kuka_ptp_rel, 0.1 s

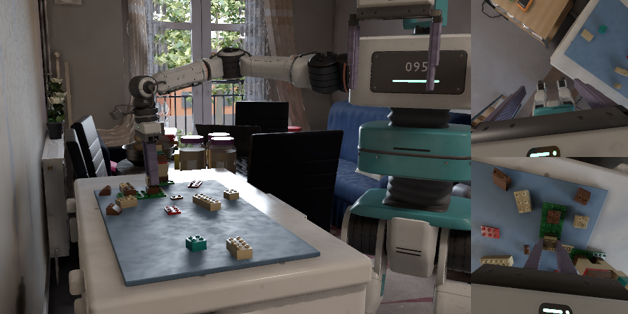R joints 63 102 -78 79 -81 81 16, 261 -670 59, -5 5 -100, -63 -78 0, 31. L joints 122 9 -84 84 121 -103 81, 373 -15 340, 0 0 -100, 0 -100 0, 128. Torso joints 381. Base. Camera 1314 152 371, -87 -46 -19, -47 88 0

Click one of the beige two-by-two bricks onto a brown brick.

R: PTP_REL {A1 -0.06, A2 -0.10, A3 -0.07, A4 -0.04, A5 0.01, A6 -0.13, A7 0.04}
R: GRIP(21.6)
